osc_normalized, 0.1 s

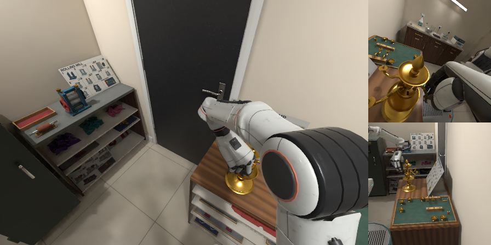R 470 209 984, 12 -12 -99, -40 -92 6, 3, tips 21 54 176, 33 78 178, 9 78 178, -14 61 79, -31 59 72. Base. Camera 12 203 1591, 63 40 -67, 53 -85 0

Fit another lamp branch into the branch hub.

[0.001, 0.000, -0.005, 0.000, 0.000, 0.000, 1.00, 0.000, 0.000, 0.000, 0.000, 0.000, 0.000, 0.000, 0.000, 0.000, 0.000, 0.000, 0.000, 0.000, 0.000, 0.000, 0.000, 0.000, 0.000]
